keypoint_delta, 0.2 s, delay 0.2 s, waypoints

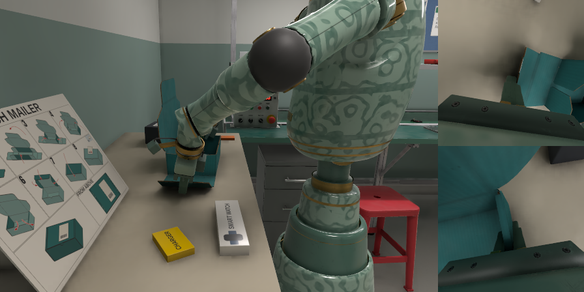R -91 342 1132, -45 89 4, 7 -1 100, 9. L -92 337 762, -17 93 33, 6 -32 94, 0. Base. Camera 361, 0 28 96, 100 -1 0

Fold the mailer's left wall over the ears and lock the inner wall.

R502515502491495508490495490 L503485527485488518485492519 B500499498
